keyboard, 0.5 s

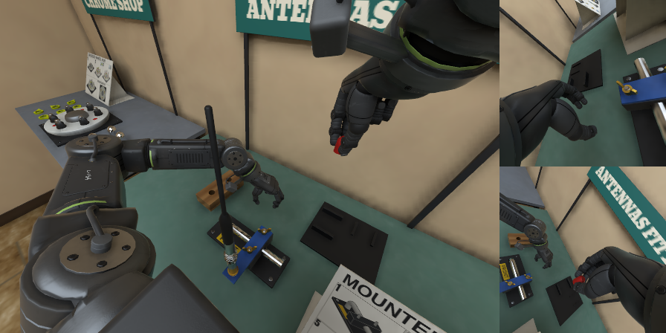R 120 143 204, 0 100 0, 15 0 99, 6, tips 12 30 104, 20 49 105, 5 49 105, -9 36 47, -18 36 43. L 51 486 369, 0 100 0, -99 0 14, 40, tips 12 -13 104, 20 -65 105, 5 -66 105, -8 -34 55, -18 -33 50. Base. Head 38 42. Camera 602, 0 67 74, 100 0 0

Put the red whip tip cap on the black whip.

R> a93 r64 s12 q18 x6
